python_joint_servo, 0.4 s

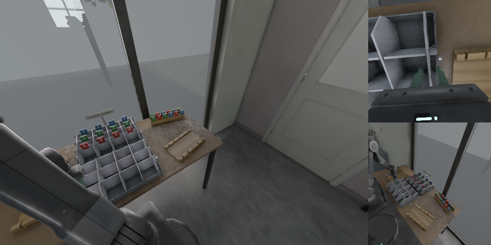R joints -19 36 104 0 40 -146, 467 72 73, 0 0 -100, 25 97 0, 31. Torso joints 448. Base. Head -49 38. Camera -112 -64 702, 52 -59 -62, -75 -66 0
arm.servo_j([-0.334, 0.632, 1.814, -0.003, 0.692, -2.551])
arm.gripper.move(0.031)
torso.move(0.448)
base.move(0.000, 0.000, 0.000)
head.move(-0.849, 0.670)

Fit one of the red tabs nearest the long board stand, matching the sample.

arm.servo_j([-0.334, 0.587, 1.799, -0.003, 0.753, -2.551])
